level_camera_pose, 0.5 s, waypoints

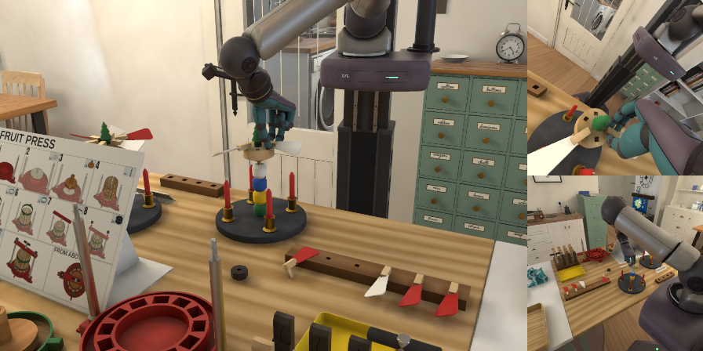R 7 327 1041, 2 100 3, 55 -4 83, 8, tips 15 37 124, 24 59 124, 7 60 125, -10 43 56, -22 42 51. Base. Camera 537, -1 36 93, 100 3 0
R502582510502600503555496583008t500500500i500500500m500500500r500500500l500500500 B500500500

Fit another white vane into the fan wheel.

R502582510502600503553496584018t500494500i500506500m500506500
